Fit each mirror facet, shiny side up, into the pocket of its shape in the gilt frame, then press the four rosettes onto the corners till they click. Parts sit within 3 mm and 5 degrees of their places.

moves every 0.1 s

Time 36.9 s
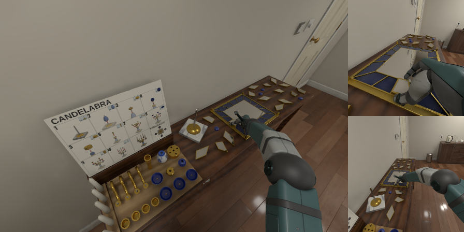C546 R600672401465580549584503555035t515510624i516577625m506544565e573590283 E557546

Rt500501500i499511500m500500506
Ri499508500m500500506
Rm500499505
Ri498504500
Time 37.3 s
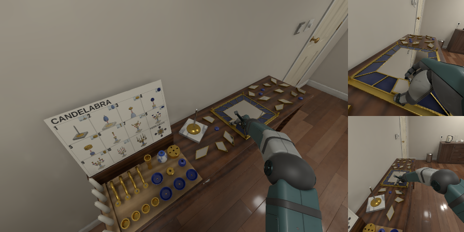C546 R600672401465580549584503555037t516512624i516584625m506543573e573590283 E557546

Ri498503500m500500502
Ri498502500
R500502500
R500498500i499500500
R499493499t500497500i499503500
R498486495i500501500
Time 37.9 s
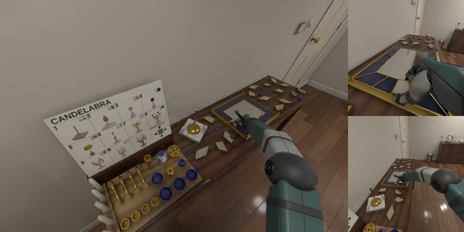C546 R600670401465580549584503555039t515511624i514586625m506544574e572589283 E557546

R495482489501500500500i501499500
R491485479502501501500t500499500
R486492469503501501500
R482498461504501501500
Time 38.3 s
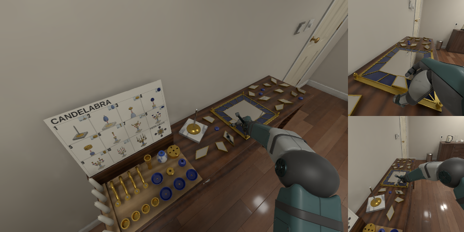C546 R596664390465578552584502554040t515509624i515585625m506544574e570576277 E557546

R480502456504501501500
R479504454503501501500
R479505456503501502500
R482507464503500501500
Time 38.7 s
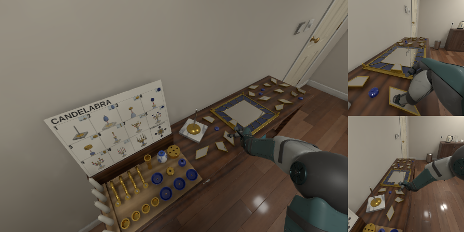C546 R588666372464574557585500553040t515509624i515585625m506544574e567564269 E557546

R486508474502500501500
R491507486501500501500
R495506494
R498504498
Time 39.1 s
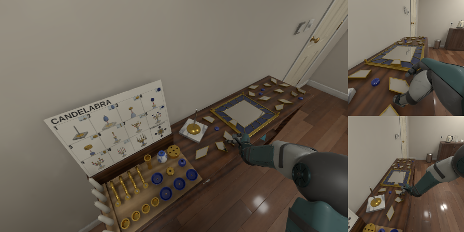C546 R585668366464573559585500553040t515509624i515585625m506544574e566562268 E557546

hold
hold
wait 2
R500502506
R500505512
